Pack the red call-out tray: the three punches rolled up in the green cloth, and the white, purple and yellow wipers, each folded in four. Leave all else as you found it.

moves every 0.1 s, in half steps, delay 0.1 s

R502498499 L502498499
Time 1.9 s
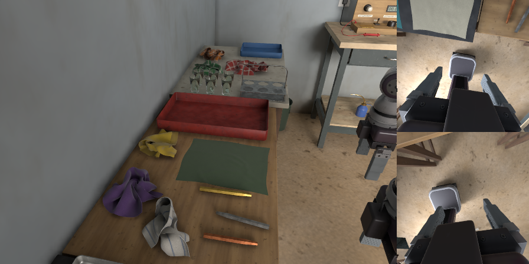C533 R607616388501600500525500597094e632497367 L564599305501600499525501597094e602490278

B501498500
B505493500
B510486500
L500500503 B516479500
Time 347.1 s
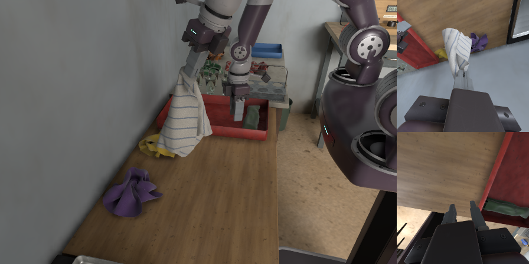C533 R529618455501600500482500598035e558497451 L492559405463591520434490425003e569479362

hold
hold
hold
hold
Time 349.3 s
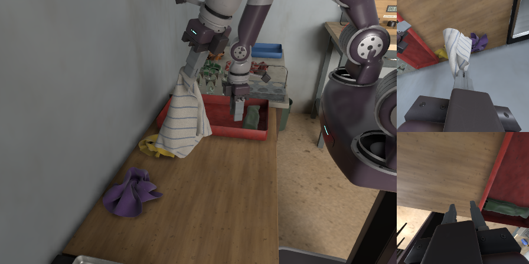C533 R529618455501600500482500598035e558497451 L492559405463591520434490425003e569479362

hold
hold
hold
hold
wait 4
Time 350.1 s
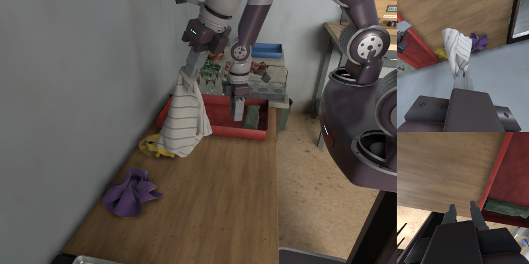C533 R529618455501600500482500598035e558497451 L492559405463591520434490425003e569479362

hold
L502498499500504500500
L502498499497508503500
L501498498493516504500
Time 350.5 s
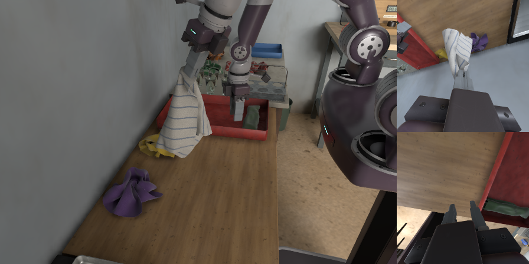C533 R529618455501600500482500598035e558497451 L492559405463591521433490426003e569479362

L503498497491522504500
L501498498489528507500
L502498499487532507500
L502498499486534508500
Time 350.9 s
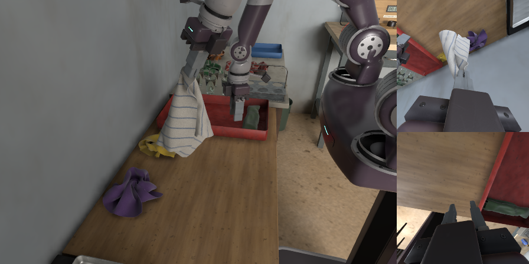C533 R529618455501600500482500598035e558497451 L492559405463591521423483438003e569479362

L502498499486534508500
L503498497486536508500
L503498497486536510500
L501498498486534510500
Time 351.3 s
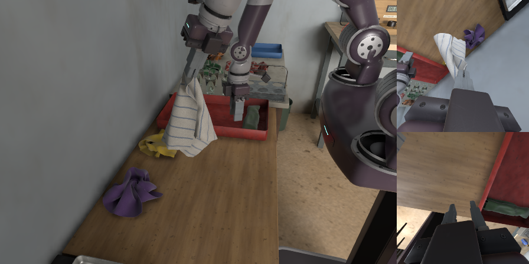C533 R529618455501600500482500598035e558497451 L492559405463591520411473463003e569479362

L501498498486534508500
L502498499486534508500
L502498499486534508500
L501498498486534508500
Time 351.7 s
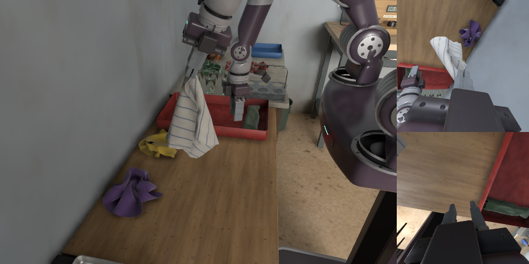C533 R529618455501600500482500598035e558497451 L492559404463591520407463493003e569479362

L501498498486534508500
L503498497486534508500
L504498499486536508500
L502498499487534507500
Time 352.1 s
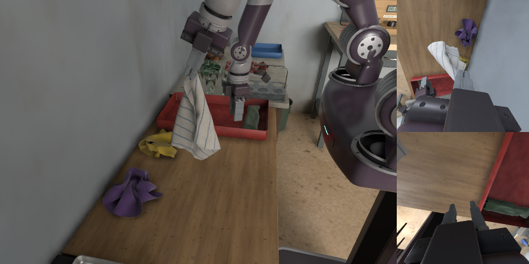C533 R529618455501600500482500598035e558497451 L492559404463591520411459522003e569479362

L501498498487534507500
L501498498486534508500
L501498498486534510500
L501498498486534510500
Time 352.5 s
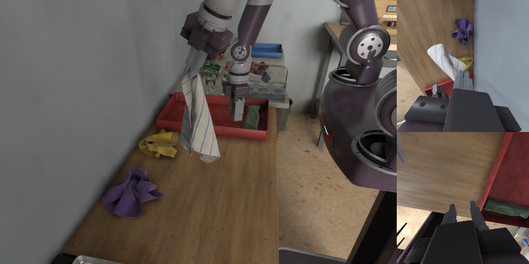C533 R529618455501600500482500598035e558497451 L492559404463591521423458548003e569479362

L503498497486536510500
L503498497486534510500
L501498498486534510500
L501498498486534510500
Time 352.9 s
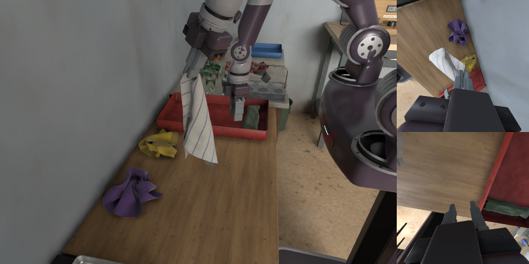C533 R529617455501600500482500598035e558497451 L492559403462590521441459570003e570478361

L501498498486534510500
L501498498487534512500
L501498498487534512500
L501498498486534510500
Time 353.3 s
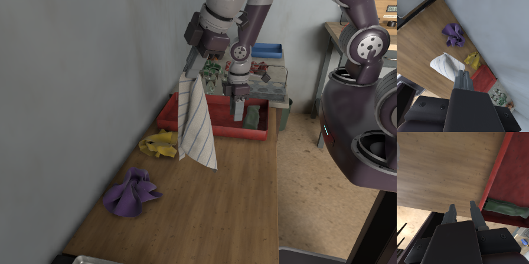C533 R529618455501600500482500598035e558497451 L492559403461589522462463585003e571478361

L501498498488534509500
L501498498488534509500
L501498498488532509500
L503498497491520506500
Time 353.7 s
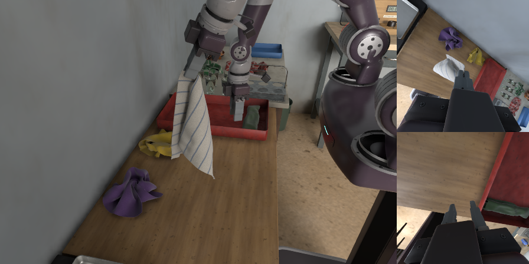C533 R529618455501600500482500598035e558497451 L492559403460589524491471595003e571478360

hold
hold
hold
hold
